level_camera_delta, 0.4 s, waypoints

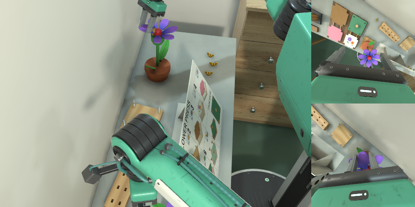R -37 836 1086, -27 94 -20, -62 0 79, 34. L -25 680 311, 0 100 0, -13 0 99, 110. Base. Camera 1143, 0 77 64, 100 0 0

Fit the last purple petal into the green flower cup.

R499531503501500499466 L500500500500500500500 B500500500
